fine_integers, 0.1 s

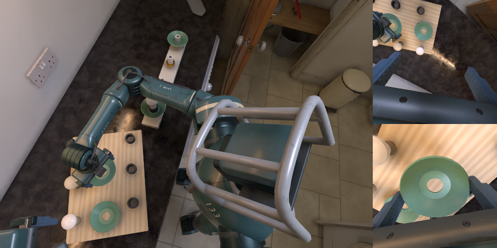R 471 -116 120, 1 1 -100, -63 -78 -1, 108. L 447 102 476, 0 0 -100, 0 100 0, 110. Base. Camera 227 49 903, -11 -38 -92, -99 12 7
47056,-11633,12024,-29519,10448,-131,10826,44694,10211,47570,-12,31407,-23,11000,0,0,0

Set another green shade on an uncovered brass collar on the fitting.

45212,-15598,16324,-29189,11346,-136,10500,44669,10184,47583,-13,31403,-15,11000,-18,10,-1
